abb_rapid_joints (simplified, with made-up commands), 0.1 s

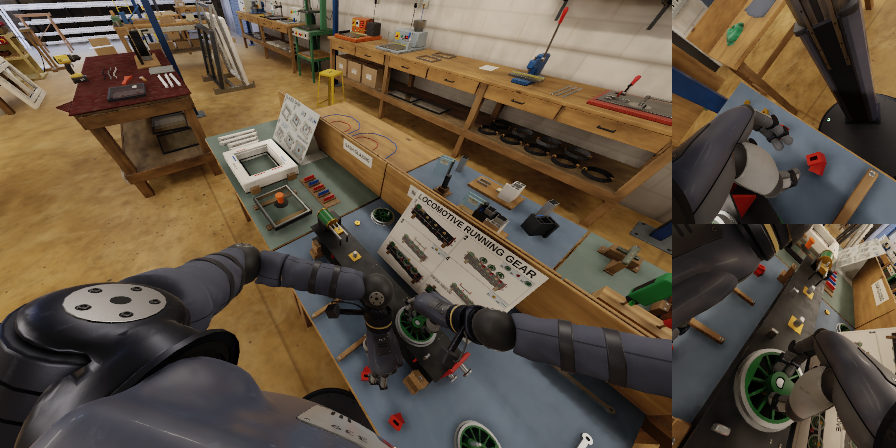R joints 82 39 -126 114 30 -26 51, 409 -67 140, 1 0 -100, 48 88 0, 26, tips 14 24 125, 24 64 125, 6 65 125, -10 43 56, -22 42 51. L joints 40 26 -80 106 79 -76 -73, 265 7 114, 0 0 -100, 81 59 0, 31, tips 15 -24 124, 24 -70 126, 6 -70 125, -10 -40 66, -21 -39 60. Torso joints 901. Base. Camera 120 36 771, 60 30 -74, 45 -89 0
T_ROB_R: MoveAbsJ [81.9,38.7,-125.8,114.1,29.7,-25.9,50.8], v10, fine, tool0;
T_ROB_R: g_MoveTo 25.5;
T_ROB_R: Set_thumb [13.8,24.1,124.7];
T_ROB_R: Set_index [23.8,64.0,125.2];
T_ROB_R: Set_middle [6.2,65.2,125.3];
T_ROB_R: Set_ring [-9.9,42.8,55.8];
T_ROB_R: Set_little [-21.8,42.0,50.7];
T_ROB_L: MoveAbsJ [40.3,26.1,-79.9,105.7,79.0,-75.9,-72.6], v10, fine, tool0;
T_ROB_L: g_MoveTo 30.6;
T_ROB_L: Set_thumb [14.7,-24.3,124.4];
T_ROB_L: Set_index [23.6,-69.8,126.0];
T_ROB_L: Set_middle [6.2,-70.0,125.0];
T_ROB_L: Set_ring [-9.6,-40.5,66.1];
T_ROB_L: Set_little [-21.2,-39.1,59.8];
Set_torso [900.9];
Set_base [0.0,0.0,0.0];

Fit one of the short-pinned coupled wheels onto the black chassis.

T_ROB_R: MoveAbsJ [82.1,38.6,-125.9,114.3,29.9,-26.3,50.8], v10, fine, tool0;
T_ROB_R: g_MoveTo 32.4;
T_ROB_R: Set_thumb [14.3,21.6,123.6];
T_ROB_R: Set_index [23.7,70.0,125.3];
T_ROB_R: Set_middle [6.1,70.7,125.4];
T_ROB_R: Set_ring [-9.9,42.5,56.7];
T_ROB_R: Set_little [-21.3,41.7,50.9];
T_ROB_L: MoveAbsJ [40.9,22.4,-83.5,101.1,80.0,-79.5,-82.8], v200, fine, tool0;
T_ROB_L: g_MoveTo 31.2;
T_ROB_L: Set_thumb [14.6,-23.7,124.5];
T_ROB_L: Set_index [23.6,-69.8,124.9];
T_ROB_L: Set_middle [6.1,-69.9,125.4];
T_ROB_L: Set_ring [-9.6,-40.5,66.2];
T_ROB_L: Set_little [-20.6,-39.1,59.2];
